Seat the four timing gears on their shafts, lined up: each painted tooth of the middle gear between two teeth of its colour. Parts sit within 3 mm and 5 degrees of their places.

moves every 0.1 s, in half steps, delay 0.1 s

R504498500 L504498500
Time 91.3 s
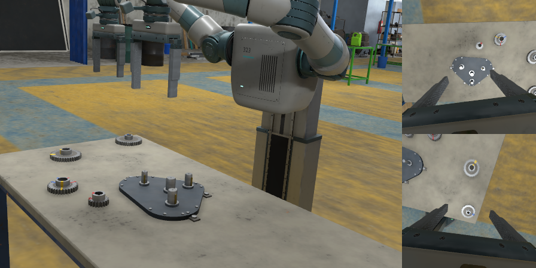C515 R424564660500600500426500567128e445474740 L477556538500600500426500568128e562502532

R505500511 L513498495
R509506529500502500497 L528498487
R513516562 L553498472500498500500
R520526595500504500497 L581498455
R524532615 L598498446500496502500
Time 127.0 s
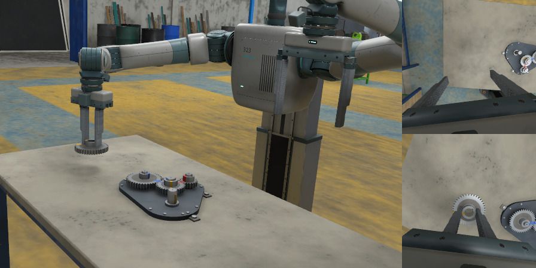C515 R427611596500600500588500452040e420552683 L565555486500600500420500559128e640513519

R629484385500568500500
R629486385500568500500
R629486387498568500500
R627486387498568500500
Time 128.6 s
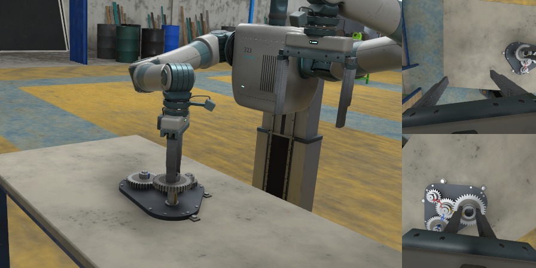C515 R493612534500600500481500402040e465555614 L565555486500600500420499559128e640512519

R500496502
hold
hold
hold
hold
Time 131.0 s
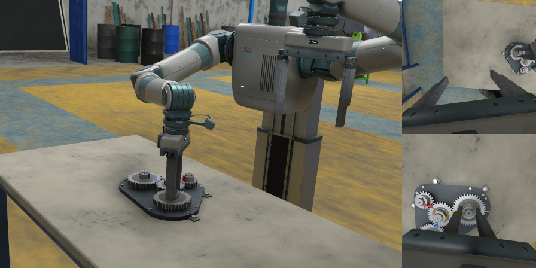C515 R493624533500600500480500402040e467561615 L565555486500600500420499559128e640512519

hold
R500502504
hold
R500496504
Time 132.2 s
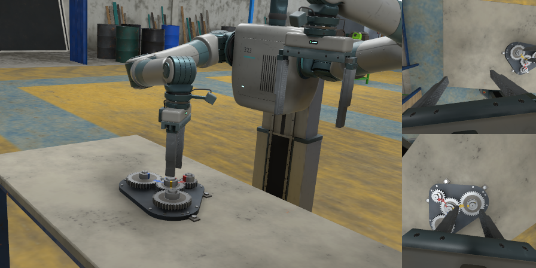C515 R493605538499600499480499402062e460550617 L565555486500600500420499559128e639513519

R487448583e441436546
R491468563e458454536
R496484540e478474520
hold
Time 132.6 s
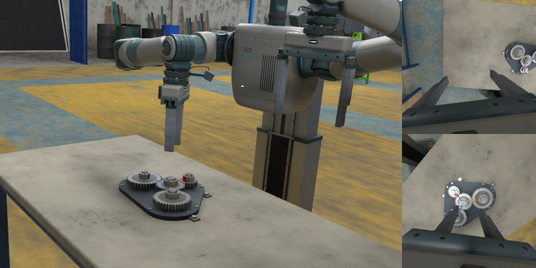C515 R491595551499600499480499402062e449539625 L565555486500600500420500559128e639513519

hold
hold
hold
hold
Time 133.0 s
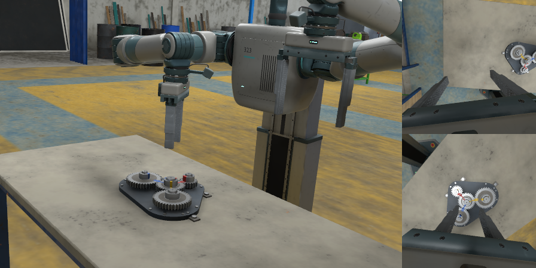C515 R491594553500600500480500402062e448538626 L565555486500600500420499559128e639513519

hold
hold
hold
hold
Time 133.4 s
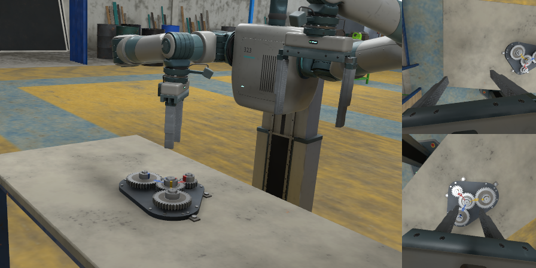C515 R491594553500600500480500402062e448538626 L565555486500600500420499559128e639513519

hold
hold
hold
hold
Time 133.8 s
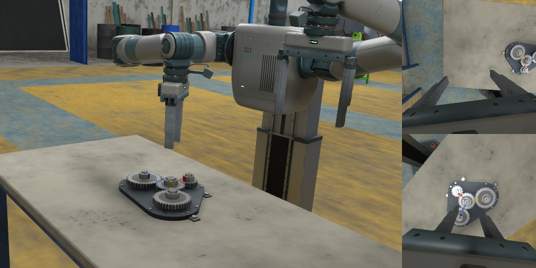C515 R491594553500600500480500402062e448538626 L565555486500600500420499559128e639513519

done
